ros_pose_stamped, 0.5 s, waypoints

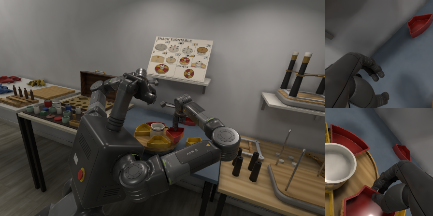R 516 55 123, -3 -3 -100, 64 77 -4, 0, tips 15 39 124, 23 51 125, 6 52 124, -10 43 56, -22 42 51. L 519 335 193, 0 1 -100, -92 -39 0, 30, tips 15 -24 124, 24 -69 125, 7 -69 125, -10 -40 66, -21 -39 60. Base. Camera -105 -586 594, 58 73 -37, 80 -60 8
right_pose: {position: {x: 0.5164, y: 0.0549, z: 0.1228}, orientation: {x: -0.340, y: -0.940, z: 0.020, w: 0.008}}
right_gripper: {position: 0.0000}
right_thumb: {thumb_x: 0.0147, thumb_y: 0.0392, thumb_z: 0.1235}
right_index: {index_x: 0.0233, index_y: 0.0510, index_z: 0.1248}
right_middle: {middle_x: 0.0057, middle_y: 0.0516, middle_z: 0.1241}
right_ring: {ring_x: -0.0101, ring_y: 0.0433, ring_z: 0.0557}
right_little: {little_x: -0.0220, little_y: 0.0420, little_z: 0.0511}
left_pose: {position: {x: 0.5190, y: 0.3350, z: 0.1930}, orientation: {x: -0.833, y: 0.553, z: 0.003, w: 0.002}}
left_gripper: {position: 0.0302}
left_thumb: {thumb_x: 0.0150, thumb_y: -0.0240, thumb_z: 0.1241}
left_index: {index_x: 0.0236, index_y: -0.0693, index_z: 0.1252}
left_middle: {middle_x: 0.0066, middle_y: -0.0692, middle_z: 0.1249}
left_ring: {ring_x: -0.0096, ring_y: -0.0400, ring_z: 0.0658}
left_little: {little_x: -0.0211, little_y: -0.0389, little_z: 0.0598}
base: {forward: 0.0000, left: 0.0000, turn_left: 0.000}

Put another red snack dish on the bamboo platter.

right_pose: {position: {x: 0.5138, y: 0.0771, z: 0.1158}, orientation: {x: -0.267, y: -0.963, z: 0.019, w: 0.007}}
right_thumb: {thumb_x: 0.0213, thumb_y: 0.0810, thumb_z: 0.0976}
right_index: {index_x: 0.0176, index_y: 0.0291, index_z: 0.1125}
right_middle: {middle_x: 0.0041, middle_y: 0.0318, middle_z: 0.1119}
right_ring: {ring_x: -0.0102, ring_y: 0.0436, ring_z: 0.0555}
right_little: {little_x: -0.0213, little_y: 0.0412, little_z: 0.0510}
left_pose: {position: {x: 0.5191, y: 0.3343, z: 0.1933}, orientation: {x: -0.833, y: 0.553, z: 0.003, w: 0.002}}
left_gripper: {position: 0.0301}
left_thumb: {thumb_x: 0.0150, thumb_y: -0.0241, thumb_z: 0.1240}
left_index: {index_x: 0.0236, index_y: -0.0691, index_z: 0.1251}
left_middle: {middle_x: 0.0063, middle_y: -0.0697, middle_z: 0.1249}
left_ring: {ring_x: -0.0097, ring_y: -0.0399, ring_z: 0.0658}
left_little: {little_x: -0.0208, little_y: -0.0388, little_z: 0.0598}
base: {forward: 0.0001, left: -0.0004, turn_left: 0.000}
